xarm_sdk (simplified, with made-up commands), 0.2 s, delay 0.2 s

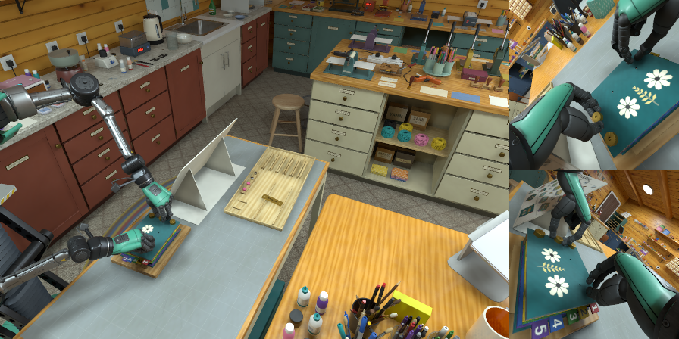R 520 76 81, 32 28 -90, 66 62 43, 2, tips 15 39 124, 23 56 126, 6 56 126, -10 40 66, -21 39 60. L 512 226 80, 1 2 -100, -92 40 0, 16, tips 15 -30 125, 23 -61 126, 6 -61 125, -10 -42 57, -22 -42 51. Base. Camera 988 -568 977, -12 78 -61, 99 17 1
right.set_servo_cartesian([520.0, 76.3, 81.4, 154.8, 1.0, 132.8])
right.set_gripper_position(21)
right.move_thumb(15.5, 38.6, 124.2)
right.move_index(23.4, 55.8, 125.5)
right.move_middle(6.2, 56.2, 125.6)
right.move_ring(-9.9, 40.3, 66.1)
right.move_little(-21.2, 39.2, 59.9)
left.set_servo_cartesian([511.5, 226.1, 80.1, -179.8, 1.4, -113.6])
left.set_gripper_position(138)
left.move_thumb(15.4, -30.3, 124.6)
left.move_index(23.0, -61.1, 125.7)
left.move_middle(5.9, -60.5, 124.9)
left.move_ring(-9.8, -42.0, 56.5)
left.move_little(-22.4, -41.6, 51.3)
base.move(0.0, 0.0, 0.0)

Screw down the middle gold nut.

right.set_servo_cartesian([519.0, 75.4, 73.5, 155.5, 1.0, 132.8])
right.set_gripper_position(156)
right.move_thumb(17.1, 23.4, 127.3)
right.move_index(23.4, 55.1, 125.5)
right.move_middle(6.2, 55.5, 125.5)
right.move_ring(-10.0, 40.6, 65.7)
right.move_little(-21.3, 39.3, 59.5)
left.set_servo_cartesian([513.1, 226.4, 81.6, -179.1, 0.6, -71.8])
left.set_gripper_position(242)
left.move_thumb(15.4, -24.9, 124.5)
left.move_index(23.0, -68.4, 125.7)
left.move_middle(5.9, -67.8, 124.9)
left.move_ring(-9.8, -40.5, 59.0)
left.move_little(-21.9, -41.1, 52.3)
base.move(-0.1, 0.1, 0.0)
